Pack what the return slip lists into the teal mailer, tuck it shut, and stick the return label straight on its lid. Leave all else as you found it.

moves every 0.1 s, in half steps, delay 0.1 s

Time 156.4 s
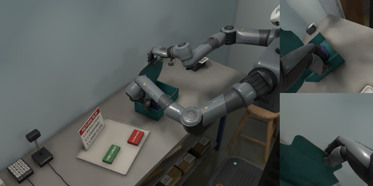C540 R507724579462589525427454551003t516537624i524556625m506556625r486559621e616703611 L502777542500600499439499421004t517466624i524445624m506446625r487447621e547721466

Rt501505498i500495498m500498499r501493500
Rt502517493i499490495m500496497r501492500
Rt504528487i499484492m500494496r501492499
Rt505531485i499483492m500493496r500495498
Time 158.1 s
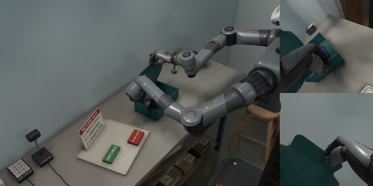C540 R508725578445575538439434543000t516540623i524553625m506555624r487555622e617705612 L502777542500600499438499421004t517466624i524445624m506446625r487447621e547721466

R508522498520502529500 L498502500500504500500
R510522495520502529500e497516490
R510524495522504529500e495512486 L498502500500502500500
R508524498522504529500 L500502500500504500500
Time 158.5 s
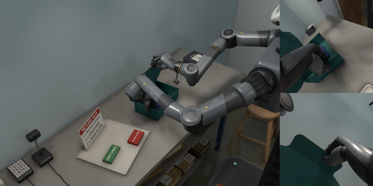C540 R510726577431555548456416532000t516540623i524554625m506555624r487556622e617708611 L502777542500600500437499422004t517466623i524445625m506446624r487448621e547721467

R506524498520502529500
R506524500520502529500t505527487i498482491r501491496 L498502500500504500500
R506524500522502529500
R504522500520504527500 L500504500500502500500t501481493m500508496r500501499
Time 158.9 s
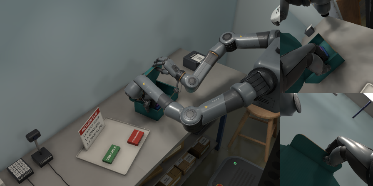C540 R512729576423531555475405519000t516540623i524554625m506555624r487556622e616712608 L502777542499600500435499424004t517466623i524445625m506446624r487448621e547722467

R502516500513502517500 L500504500500502500500
hold
hold
hold
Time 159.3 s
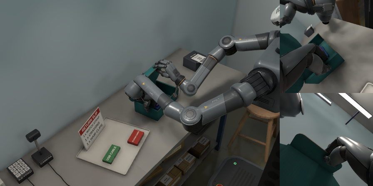C540 R513730575420518558486402511000t516541623i524554625m506555624r487556622e615715604 L502778542499600500434499425004t517466623i524445625m506447624r487448620e547722467

R504496500485504481500t503514495i499490497m500496499r500495498e503488514
R508488498472506464500t501500500i500499500m500499500r500499500
R504484500468504458500t500499500i500501500m500501500r500501500
R496484504466502458500t500499499i500502499m500502499r500502500e505480522
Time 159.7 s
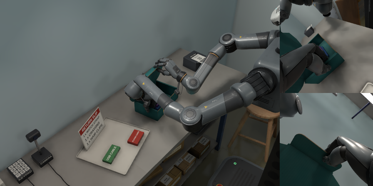C540 R514729574426538556470408524000t517539623i524555625m506556625r487557622e616713607 L502778542499600500434500425004t517466623i524444625m506447624r487448620e547721467

R490484509466502458500t500498499i500502499m500502499r500502499 Lt500481493i499512495r500500501
R488484509468502458500t500497500i500502500m500503500r500502499 Lt500485495i499509496m500506497r500500501
R488482509468500458500t500491501i501510500m500508500r500505499 Lt500495499i500503499m500502499r500500499
R491482513470500460500t500489501i501512500m500510500r499509499 Lt500501500i500499500m500499500r500500499
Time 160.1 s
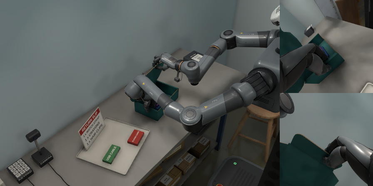C540 R513727575445572542443430544005t517537623i524557625m506559624r486559621e617709610 L502778542499600500434499425004t517466623i524444624m506447624r487448621e547722467

R512488529481500475500i501509500r499509500e511488523 Lt500501500i500499500m500499500r500499499
R533496546t500495500r500505500e531496548 Lt500502500i500498500m500498500r500498500
R543500556498500500500e541502558 Lt500502500i500498500m500498500r500497500
R545502558 L500494502t500502500i500498500m500497500r500497500
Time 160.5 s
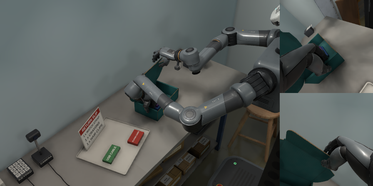C540 R517725582456584533434445551025t516527623i525568625m506568624r486568621e620707616 L502778542499600500434500425009t517469624i524442625m506445625r487446620e547722467

R545500556 L500456500500498500500t500507500i501492500m500489500r499491500
R543500554i500499500m500499501r500499500 L498418496500492498500i501492500r499491501
R539502552500500498500 L493412488503472490500t500504500r499490501
R531506546496500498500m500499500 L489426483505452482500t500499500
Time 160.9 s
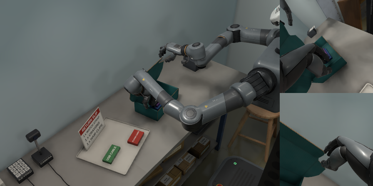C540 R526725595456584533434445551025t516526623i525567625m506568625r486568621e630709627 L501767542501600500438501422024t517475624i525435625m506435624r486437620e546719465

R516506533486496499500e538504528 L485436479507442480500
R505506522478494497500e531502522 L483440479507440480500
R501504516474494497500e525502517 L485442481507442480500
R501506514472492498500e525508515 L485444485507442480500e519464453
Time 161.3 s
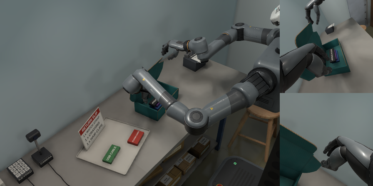C540 R529727601457588521431453555025t516526623i525567625m506567624r486567621e638710633 L498752538514599508477511403024t517473624i525433625m506433625r486433621e549713455

R501506516470492496500 L481448489507442480500e518460457
R499506516470492496500 L478452495507442480500
R497508514472494498500 L472456504507442480500
R495508514472494498500 L465458512507442480500
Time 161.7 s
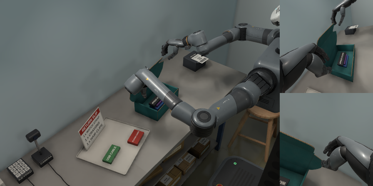C540 R529728604458591499427467560025t516526623i525567625m506567624r486567621e643712636 L494741537522595521522516404024t517473624i525433625m506433625r486433621e553705446

R495510514472492498500 L457466522507442480500
R497508516472492498500 L454474533507440480500
R497510516472494498500 L452478537507440480500
R497508514474494497500 L454480537507444482500
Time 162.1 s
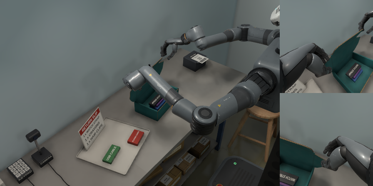C540 R528730606461589477423482561025t516526623i525567625m506567624r486567621e647714638 L485734542524590536564514424024t517473624i525433625m506433625r486433621e553701445

R498506508484496499500 L471488524505466490500
R498500502494498500500
R500500498 L500500500500498500500
hold
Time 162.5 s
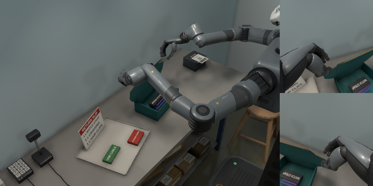C540 R528731607463587467421489560025t516526623i525567625m506567624r486567621e649715638 L480732547522587544579511439024t517473624i525433625m506433625r486433621e551700447

hold
hold
hold
hold
R502502498500500498500
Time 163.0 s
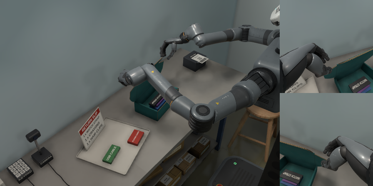C540 R528731607463587467421489560025t516526623i525567625m506567624r486567621e649715638 L480732547521587544579511439024t517473624i525433625m506433625r486433621e552700447

hold
R500500500500500500500
hold
hold
R482502503504492502500 L504504492498492504500
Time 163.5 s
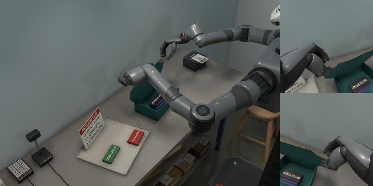C540 R528731607463587467421489560025t516526623i525567625m506567624r486567621e649715638 L480732547521587544579511439024t517473624i525433625m506433625r486433621e552700447

R464508502508486504500 L505512486498484508500
R466522496 L508526498500488506500
R477536487e487510489 L509538514
R485538489500500500500 L507538522
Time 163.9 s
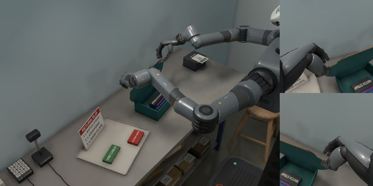C540 R522734606464588468418486555025t516526623i525567625m506567624r486567621e645715636 L481736546515588545583514445024t517473624i525433625m506433625r486433621e554698444

R487532491 L505532520
R489530491 L505528516
R491526490 L507524512
R494516494 L504516506
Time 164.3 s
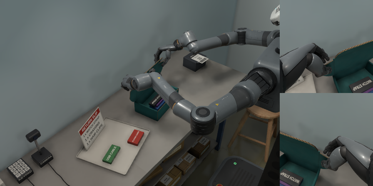C540 R519742604464588468417486555025t516526623i525567625m506567624r486567621e643718634 L482743550515588544582514445024t517473624i525433625m506433625r486433621e553702445

hold
L500500502
Rt500502500i500497500m500498500r500497500 Lt499496500i500503500m500503500r500503500
Rt500504500i499495500m500495500r500495500 Lt499494500i500505500m500505500r500505500
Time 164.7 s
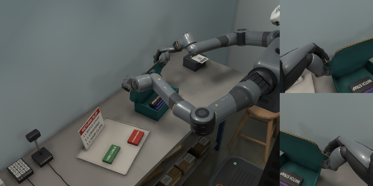C540 R518743603464588468418486555025t516526623i525567625m506567624r486567621e643719633 L482744550515588544582514445024t517473624i525433625m506433625r486433621e553703446

Ri499494500r500495500 Lt500494500i500505500m500505500
Rt500504500i499494500m500495500r500495500 Lt500495500i500505500m500505500r500505500
Rt500503500m500495500r500496500 Lt500498500i500502500m500501500r500504500
Rt500503500 Lt500494498i500504499m500502499
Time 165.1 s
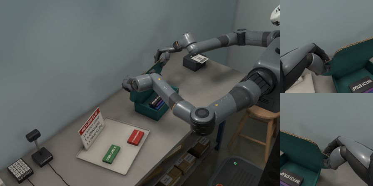C540 R518743604464588468418486555014t517531623i525560625m506561625r486561621e643719633 L482744550515588544582514445011t517466624i525439625m506439625r486439621e553703446

Rt500503500m500498500 Lt500498500i500501500m500501500
Rt500501500i500498499 Lt501495498i500503499m500502499
Rt501505499i500496499m500498500 Lt501493498i500504499m500502500
Rt500499500i500500499m500499500 Lt500502500i500500501m500501500
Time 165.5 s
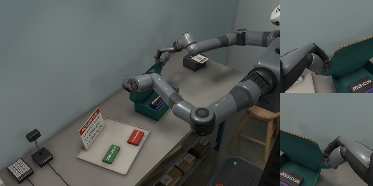C540 R518743604464588468418486555009t517533623i524558625m506558625r486559621e643719633 L482744550515588544582514445006t517463623i525441624m506441624r486441621e553703446

Rt500503499i500499499 Li500499501
Rt500500501i500502501m500501500 Lt500502501m500499500r500505500
Ri500502501 Lt500502501m500500501r500501500
Lr500499500
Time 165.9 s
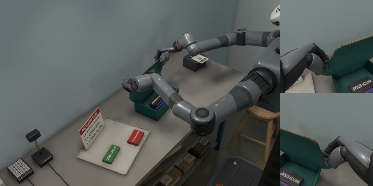C540 R518743604464588468418486555006t517535623i524558624m506558625r486559621e643719633 L482744550515588544582514445006t517464623i524442625m506441624r487443621e553703446

hold
R502500498498508500500 L502500498502492498500
R504500498492522500500 L504500498504478492500
R506500496488530501500 L504502496503468488500
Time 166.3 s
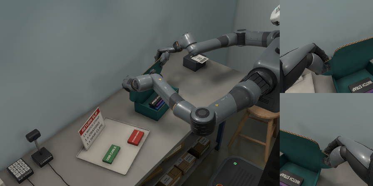C540 R518743603462587468420487559007t517535624i525559625m506558625r486559621e643720633 L482744550514588546585513449007t517465624i524442625m506441625r486441621e553703446

R506500496486534501500 L504500496505464488500
R504500496486536501500 L506500498507464488500
R504502496486534501500e487512485 L506500498507466488500e506506494
R504502494486534501500 L506502498507466488500r500501500
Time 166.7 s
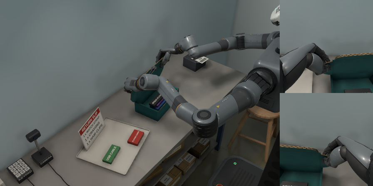C540 R519743603454584470438494578008t517535624i525559625m506558625r486560621e641724630 L483744550509585553596506473008t517466624i524442625m506441625r486440621e554704444

R504502494484534503500 L508502500509466485500
R504504492482534503500r500498499 L508502500511466485500r500502499
R503504490482534505500t501501499r500497499 L508502502511466485500t501498500r500503499
R501504488482532505500t501502499r500496499 L510504501511466485500
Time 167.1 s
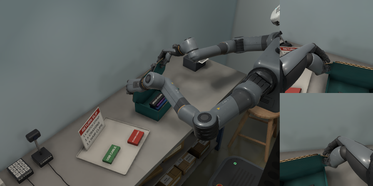C540 R520743602445579473459503591008t516534624i525559625m506558625r486561621e639728626 L484744549503580560600498498009t516467624i524442625m506441625r486439621e555706443

R499504488482532507500 L510504503513466485500t502497499r500504499
R499502488484534507500r500495499e485514475 L510504505515468487500t502496499r500505499
R499502486484534509500t502502500e483512475 L510502507515468487500
R495502484485532511500r500494499e482512473 L508502508515466489500t502497499r500506499
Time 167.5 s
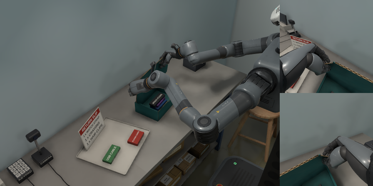C540 R520743601436574479483513598008t516534623i525559625m506558625r486561621e636731621 L485744549494575566597488522008t516466624i524442625m506441625r486439621e556712443

R495504486485532511500t502502500 L509502510518466491500t502497499
R495502488487534511500 L511502511518466491500e499530516
R495502488489534513500r500496499 L509502510518466491500t500501501
R493502488489534515500 L509500510518466493500t499502501
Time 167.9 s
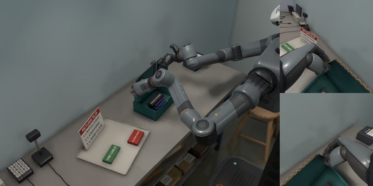C540 R520743599426566489506523597007t518535624i525559625m506558625r486558621e633734615 L486744551481567572587478543005t518463623i524442625m506441625r486442621e556718446

R493502488491534513500t500501500 L509502512516466495500m500500499
R491502488491534513500 L507502512516466497500r500503499
R491502490493534514500t499501500 L505502512516466499500m500501499
R503504488495526516500t499505500i500495500m500495500r500499500 L512504503516474501500t500494500i499506500r500501500e513550523
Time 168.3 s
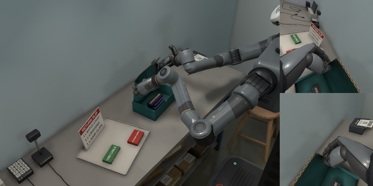C540 R518743598419559504527532591006t518536624i525559625m506558625r486557621e628736607 L487744552464559572573470561007t517465624i524442625m506441625r486442621e556726451

R521510479499512516500t499501500r500501500e512518495 L528512490514488503500e534554498
R533516474501502514500i499495500m500499500 L537516480512498505500t500494500i499506500r500501500e549552479
R533520474503498512500t500504499i500499500m500498499r500499500 L537518480512502505500t500497498i500503498r500502499e555550477
R529524476503496512500t501509497i500498498m500497498 L531522482510504505500t501493497i500505497m500502499r500504498e557550481
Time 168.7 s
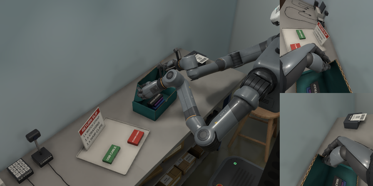C540 R523745594414550511532536588004t517536624i524554625m506557625r486559621e630740605 L492746550456550574569466564003t516462625i524444626m506441625r486441622e562736451

R525528479501496512500t501513496i500496498m500495498r500498499 L527526482510504505500t502489496i499507497m500504499r500505498e561548485
R523530479501496510500t502513496r500496499e535536490 L525528485510504505500m500503499e565546488
R525534481503496510500r500496498e539544478 L525530485508504506500i500505498e568546492
R523538481503494510500m500493497e543548476 L525534485508504506500t503490497e570544494
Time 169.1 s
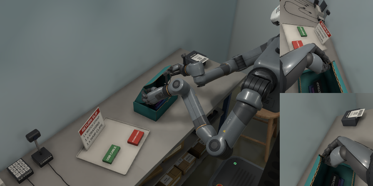C540 R529749591409541511527536589003t516537624i524554624m506559626r486560622e637746605 L498750546455542579572465560002t515462624i524446625m506441625r486440622e575746448

R521540481501494510500r500495498e545546473 L523536489510504505500e572540498
R515534485498494506500e535534476 L516528493t502495498i500502499m500502499r500503499e556530501
R506522492498496502500 L508518498502502500500t501500500i500500501m500501500r500501500
Lt501501500i500499501m500499500r500499500
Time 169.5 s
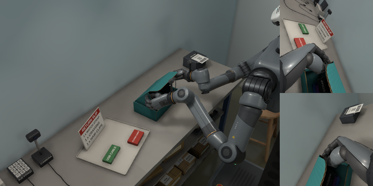C540 R533754588407534510523536590003t515537624i524553624m506559626r486560622e645754600 L502755543455536582575465557002t514462623i524446624m506441625r486440622e589754447

Rt505512496i500498499m500492496r500496498 Lt501501500i500498500m500498500r500498500
Lt501502500i500497500m500497500r500498499
L500504504500502498500t500502500i500496500m500497500r500497499
Lt501508500i501488500m500492500r500495499
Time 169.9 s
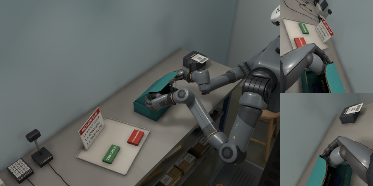C540 R533754588407534510523536590003t516537623i524553624m506559626r486559621e645755600 L502756543455536582575465556007t515464624i524444625m506439625r486437622e590754447

Lt501510500i501485500m500491500r499494499
Li501491500r499492499
Lt501504500m500498500r499493500
Li500501500m500501500r500499500
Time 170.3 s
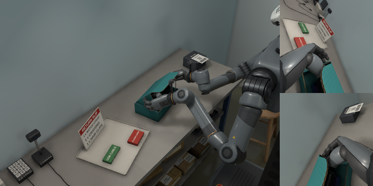C540 R533754588406534510523536590002t516537623i524553624m506558625r486559621e645755599 L502756543456536582575465556027t516474624i526431625m506430625r485430620e590754447

Li500501500m500502500r500503501
hold
Lr500502500
Rt505512497r500498499 L506496496
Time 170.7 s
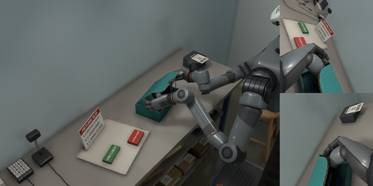C540 R533754588406534510523536590002t517537623i524553624m506558625r486559621e645755600 L502756543456536582575465556026t516474624i525432625m506432625r485431621e590754447

L515490487t501501500
L520484469
L519480449
L503478438498504500500t500505500i500495500m500495500r500495500e523464447
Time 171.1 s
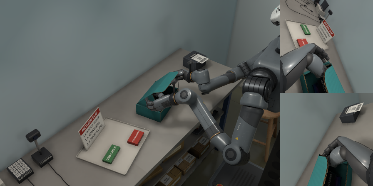C540 R533754588406534509522536590002t518537624i524553624m506558625r486559621e646755600 L506754538456536582575465556027t517475624i525432625m506432625r485431621e593753444

L475476439492510498500t500511500i501489500m500489500r499489500e497446442
L454466461482522499500t500515500i501485500m500485500r499488500e457426448
L448450495470536498500t500517500i502483500m500484500r499486501e416400459
L453438523462546498500t500518500i502483500m500482500r499484500e394380474
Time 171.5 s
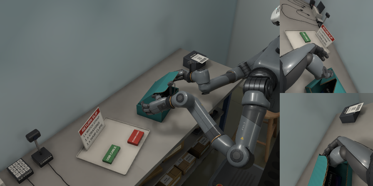C540 R533754587406534509522536590002t518537624i524554624m506558625r486559621e646755600 L500747528466544583581469550052t517487624i527419625m506419625r484420621e592742432

L464438538460550496500t500518500i501485500m500482500r499484499
L481448547462550496500t500517498i502484498m500482499r498481499
L495458554462550496500t500511498r499487500
Rt502511497m500493497 L509470562460550496500i501493499m500494500r499492500
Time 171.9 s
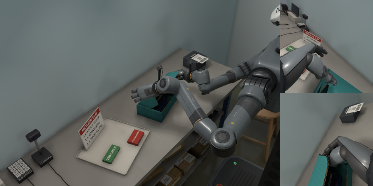C540 R533754587406534509522536590002t518537624i524554624m506558625r486559621e646755600 L495736536497567574594478524095t517509623i529398624m506397625r482398621e571717430

L520478567460548496500m500498500r500497500
L528484571460548498500
L536488570460550498500
L544494570462550498500
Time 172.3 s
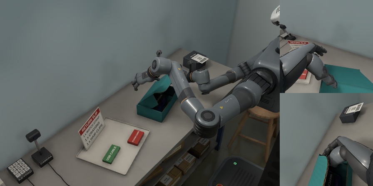C540 R533754587406534509522537590002t517537624i524554624m506558625r486559621e646755599 L500732549521585548598479496096t517513622i529394623m506393624r482393621e556702442

L550500567462550498500
L555508561462550498500
L561516555462550498500
L565522548460548498500
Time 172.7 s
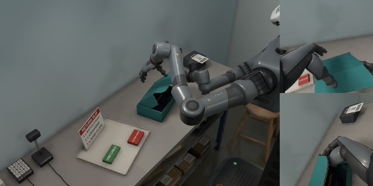C540 R533754587406534509522537590002t517537624i524554624m506558625r486559621e646755599 L511733561534593511590471467096t517513622i529394623m506393624r482393621e544704461

L569526546460548498500
L552520537470538498500
L525510519486520499500
hold
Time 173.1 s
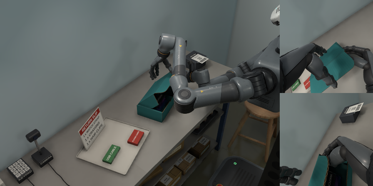C540 R533754588406534509522537590002t517537624i524553624m506557625r486559621e646755599 L524737569534591477576459450096t517513622i529394623m506393624r482393621e540705479

hold
hold
hold
L514514491500484496500
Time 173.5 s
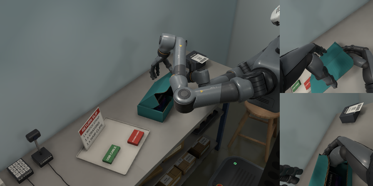C540 R533754587406534509522537590002t517538624i524554624m506557625r486559621e646755600 L524738569534591476576459450096t517513622i529394623m506393624r482393621e540705480

L525526483498472494500
L523526485498480496500
Rt502508498i500499500m500494498r500498499 L514518493500492498500
Rt500503499m500498499r500499500 L506510498
